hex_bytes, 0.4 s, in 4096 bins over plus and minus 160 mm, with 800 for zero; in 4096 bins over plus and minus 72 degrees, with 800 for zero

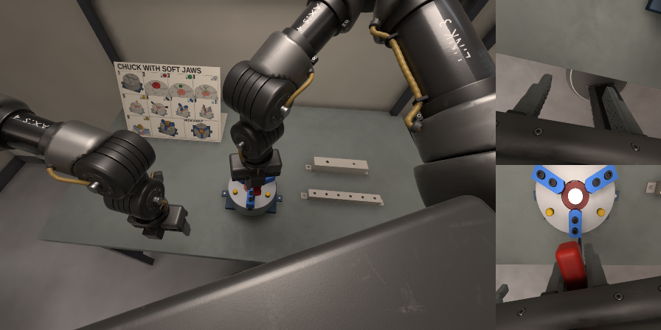R 16 474 263, 0 100 5, 99 0 14, 17. L -199 538 162, 0 100 0, 100 0 -9, 69. Base. Head -17 56. Camera 1510, 0 83 56, 100 0 0

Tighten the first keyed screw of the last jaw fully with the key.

7F37F67F88398002B9FFF8008008008008008005E5800800800800800
